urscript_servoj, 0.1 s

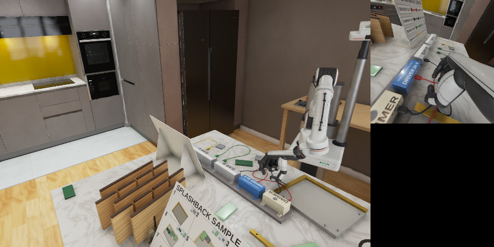R joints -9 22 108 -74 78 134, 623 -103 61, 34 -20 -92, -36 -93 7, 13, tips 24 42 154, 25 91 157, 9 62 105, -14 57 93, -30 55 85. Torso joints 491. Base. Camera 1623 164 795, -72 -57 -40, -60 80 -4
servoj([-0.1540, 0.3775, 1.8834, -1.2909, 1.3656, 2.3319])
rq_move(230)
set_thumb([0.024, 0.042, 0.154])
set_index([0.025, 0.091, 0.157])
set_middle([0.009, 0.062, 0.105])
set_ring([-0.014, 0.057, 0.093])
set_little([-0.030, 0.055, 0.085])
set_torso([0.491])
set_base([0.000, 0.000, 0.0000])

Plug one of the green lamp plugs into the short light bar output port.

servoj([-0.0452, 0.3024, 1.9840, -1.2937, 1.2602, 2.3185])
set_thumb([0.024, 0.041, 0.154])
set_index([0.024, 0.091, 0.157])
set_little([-0.030, 0.056, 0.084])
set_base([0.000, 0.000, 0.0001])
